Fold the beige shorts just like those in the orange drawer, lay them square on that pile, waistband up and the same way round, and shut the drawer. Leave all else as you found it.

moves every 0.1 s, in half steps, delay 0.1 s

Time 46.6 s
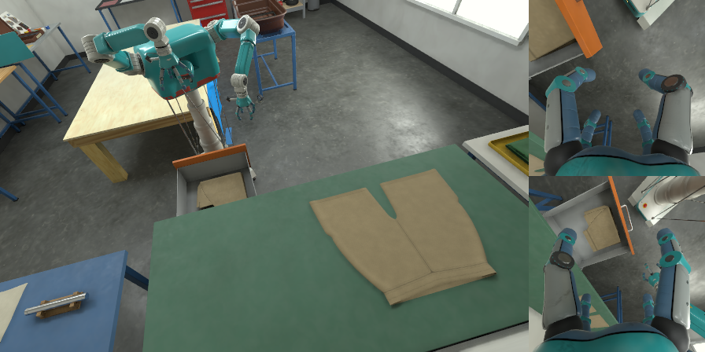C549 R388626509500600500579500562126t500427623i572500623m500572623r428500623e316585516 L451709552500600499439501579079t500547623i546500624m500454623r454500623e466614609

B503523516
B503524512
B503525514
B503525512
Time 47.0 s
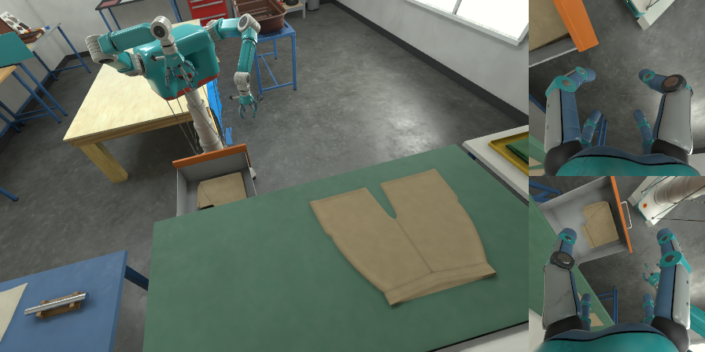C549 R393626510500600500576500566126t500427623i572500623m500572623r428500623e321585513 L454709556500600499435501576079t500547623i546500624m500454623r454500623e466614614

B503526511
B503526511
B503527508
B502527507
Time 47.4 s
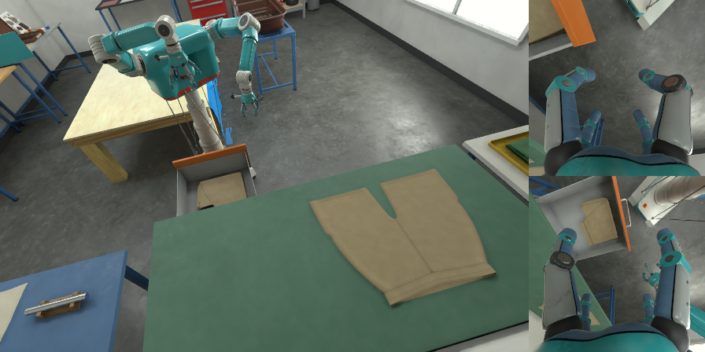C549 R397626511500600500574500568126t500427623i572500623m500572623r428500623e325585512 L456709559500600499433501574079t500547623i546500624m500454623r454500623e467614617

B502528507
B503528507
B503528504
hold
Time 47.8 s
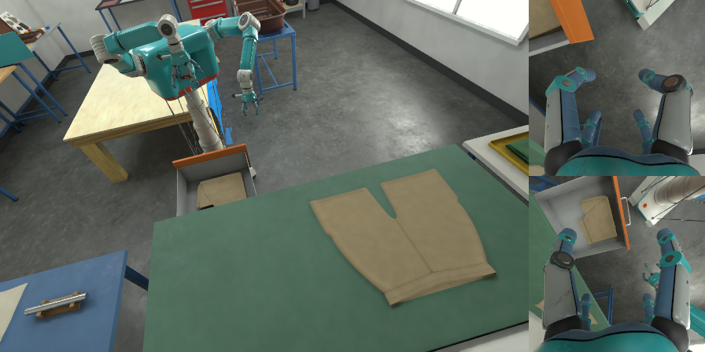C549 R399626512500600500572500569126t500427623i572500623m500572623r428500623e328585511 L458709561500600499431501572079t500547623i546500624m500454623r454500623e467614619

hold
hold
hold
B500500500
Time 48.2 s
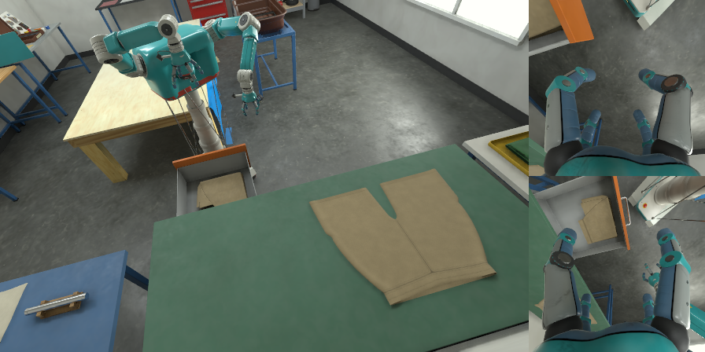C549 R399626512500600500572500569126t500427623i572500623m500572623r428500623e328585511 L458709561500600499431501572079t500547623i546500624m500454623r454500623e467614619

hold
hold
hold
hold
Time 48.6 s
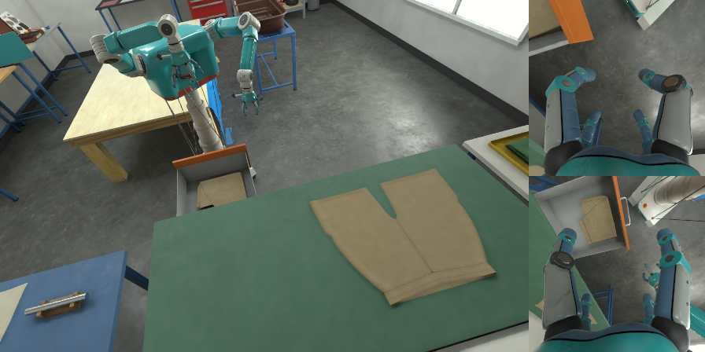C549 R399626512500600500572500569126t500427623i572500623m500572623r428500623e328585511 L457709561500600499431501572079t500547623i546500624m500454623r454500623e466614620

hold
hold
hold
hold
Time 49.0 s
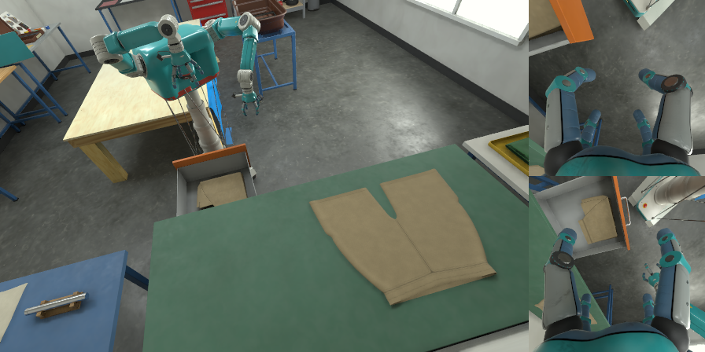C549 R399626512500600500572500569126t500427623i572500623m500572623r428500623e328585511 L457709561500600499431501572079t500547623i546500624m500454623r454500623e467614619

hold
hold
hold
hold
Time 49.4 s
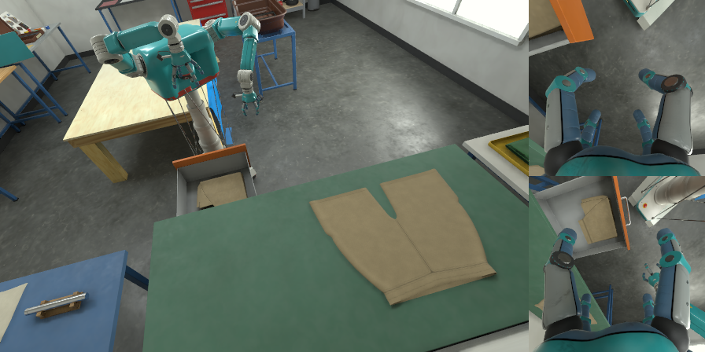C549 R399626512500600500572500569126t500427623i572500623m500572623r428500623e328585511 L458709561500600499431501572079t500547623i546500624m500454623r454500623e467614619

hold
hold
hold
E512509
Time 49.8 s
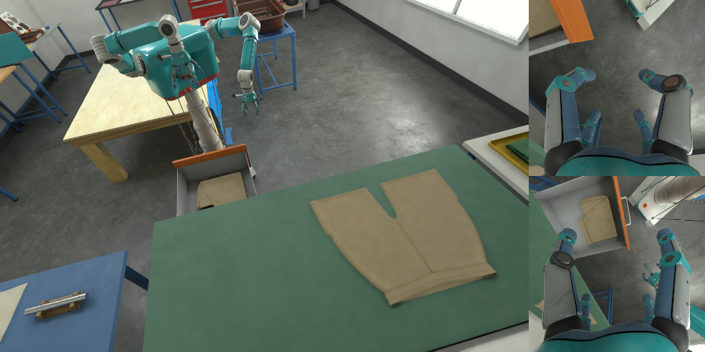C549 R399626512500600500572500569126t500427623i572500623m500572623r428500623e328585511 L458709561500600499431501572079t500547623i546500624m500454623r454500623e467614619

E538531
E572558
E599581
E609590
